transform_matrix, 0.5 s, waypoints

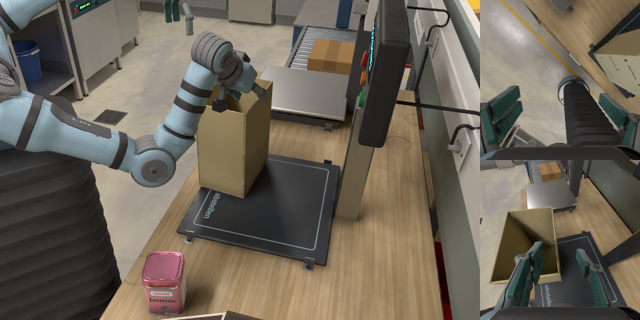R 560 -189 331, 61 40 -69, 52 -85 -3, 56. L 552 212 364, -1 0 -100, 0 -100 0, 120. Camera 113 -927 775, 40 70 -60, 87 -49 1
right matrix: 0.601 0.518 0.609 0.560 0.335 -0.855 0.396 -0.189 0.726 -0.034 -0.687 0.331; gripper: 0.056
left matrix: 1.000 0.000 -0.005 0.552 0.000 -1.000 -0.001 0.212 -0.005 0.001 -1.000 0.364; gripper: 0.120

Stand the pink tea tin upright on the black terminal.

right matrix: 0.711 0.223 0.668 0.492 0.066 -0.966 0.251 -0.261 0.701 -0.134 -0.701 0.289
left matrix: 1.000 0.000 -0.003 0.552 0.000 -1.000 0.001 0.212 -0.003 -0.001 -1.000 0.364
